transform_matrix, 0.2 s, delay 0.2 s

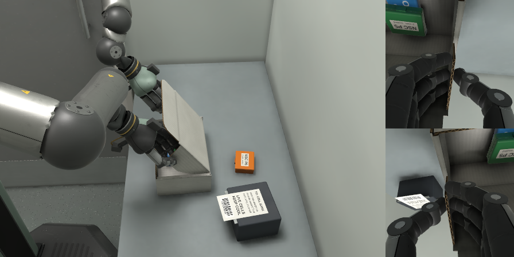R 503 20 147, 62 6 -78, -9 100 1, 0, tips 0 -10 144, 23 3 145, 0 6 145, -23 8 147. L 477 228 155, 60 7 -80, -12 99 0, 2, tips 0 12 146, 23 -7 145, 0 -7 146, -23 -8 147. Base. Camera 606 -665 932, -5 71 -70, 100 5 -2
right matrix: -0.781 -0.090 0.618 0.503 -0.065 0.996 0.062 0.020 -0.621 0.008 -0.783 0.147; gripper: 0.000; thumb: 0.000 -0.010 0.144; index: 0.023 0.003 0.145; middle: 0.000 0.006 0.145; ring: -0.023 0.008 0.147
left matrix: -0.790 -0.120 0.601 0.477 -0.098 0.993 0.069 0.228 -0.605 -0.004 -0.796 0.155; gripper: 0.002; thumb: 0.000 0.012 0.146; index: 0.023 -0.007 0.145; middle: 0.000 -0.007 0.146; ring: -0.023 -0.008 0.147
base: 0.000 0.000 0.000

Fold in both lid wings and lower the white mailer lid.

right matrix: -0.780 -0.089 0.619 0.502 -0.064 0.996 0.062 0.020 -0.622 0.008 -0.783 0.146; thumb: 0.000 -0.001 0.141; index: 0.023 0.001 0.144; middle: 0.000 0.001 0.144; ring: -0.023 0.003 0.144
left matrix: -0.854 0.077 0.515 0.439 0.111 0.993 0.036 0.209 -0.509 0.088 -0.856 0.206; gripper: 0.013; thumb: 0.000 0.017 0.145; index: 0.023 -0.013 0.146; middle: 0.000 -0.014 0.146; ring: -0.023 -0.015 0.147
